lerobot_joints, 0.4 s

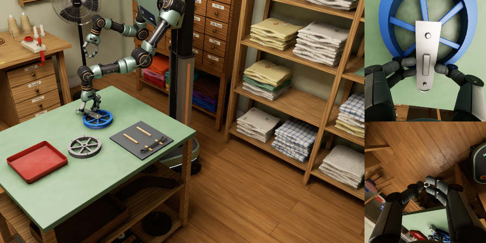R joints -8 11 125 9 -95 -156, 441 -272 138, 37 -1 -93, -88 30 -36, 2, tips 0 -11 145, 12 9 147, -12 8 146. L joints 33 3 57 2 -90 -152, 588 267 38, 0 0 -100, 87 50 0, 32, tips 0 25 129, 12 -24 130, -12 -24 130. Torso joints 786. Base. Camera 923 1917 1087, -40 -73 -56, -89 46 4
{"right_j1.pos": -7.6, "right_j2.pos": 11.2, "right_j3.pos": 125.1, "right_j4.pos": 9.3, "right_j5.pos": -94.9, "right_j6.pos": -156.3, "right_grip.pos": 2, "right_thumb_x.pos": 0.0, "right_thumb_y.pos": -10.5, "right_thumb_z.pos": 144.9, "right_index_x.pos": 11.5, "right_index_y.pos": 8.7, "right_index_z.pos": 147.0, "right_middle_x.pos": -11.5, "right_middle_y.pos": 8.3, "right_middle_z.pos": 146.0, "left_j1.pos": 33.3, "left_j2.pos": 3.2, "left_j3.pos": 56.5, "left_j4.pos": 2.4, "left_j5.pos": -89.7, "left_j6.pos": -151.8, "left_grip.pos": 25, "left_thumb_x.pos": 0.0, "left_thumb_y.pos": 25.3, "left_thumb_z.pos": 129.4, "left_index_x.pos": 11.5, "left_index_y.pos": -23.7, "left_index_z.pos": 130.5, "left_middle_x.pos": -11.5, "left_middle_y.pos": -23.7, "left_middle_z.pos": 130.4, "t1.pos": 786.4, "forward.pos": 0.0, "left.pos": 0.0, "turn_left.pos": 0.0}

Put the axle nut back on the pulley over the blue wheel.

{"right_j1.pos": -7.6, "right_j2.pos": 11.2, "right_j3.pos": 125.1, "right_j4.pos": 9.3, "right_j5.pos": -94.9, "right_j6.pos": -156.3, "right_grip.pos": 0, "right_thumb_x.pos": 0.0, "right_thumb_y.pos": -5.7, "right_thumb_z.pos": 143.0, "right_index_x.pos": 11.5, "right_index_y.pos": 5.5, "right_index_z.pos": 145.8, "right_middle_x.pos": -11.5, "right_middle_y.pos": 3.4, "right_middle_z.pos": 144.1, "left_j1.pos": 31.9, "left_j2.pos": 3.3, "left_j3.pos": 66.2, "left_j4.pos": 2.4, "left_j5.pos": -97.5, "left_j6.pos": -150.9, "left_grip.pos": 25, "left_thumb_x.pos": 0.0, "left_thumb_y.pos": 24.9, "left_thumb_z.pos": 129.7, "left_index_x.pos": 11.5, "left_index_y.pos": -24.3, "left_index_z.pos": 130.5, "left_middle_x.pos": -11.5, "left_middle_y.pos": -24.3, "left_middle_z.pos": 130.4, "t1.pos": 786.4, "forward.pos": 0.0, "left.pos": 0.0, "turn_left.pos": 0.0}
